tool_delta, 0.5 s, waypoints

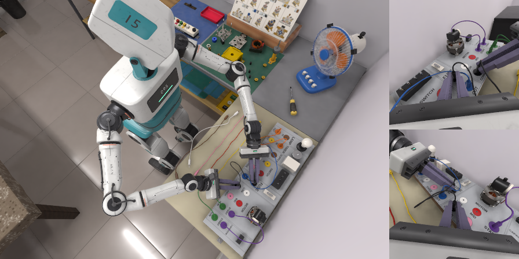R 140 1041 155, 83 55 3, 5 -2 -100, 12. L 231 1040 181, 4 55 -83, -100 0 -5, 12. Base. Camera 1096, -5 91 40, 100 6 0

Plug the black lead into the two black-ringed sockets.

R480500510501493502488 L479500511499493499488 B500500500
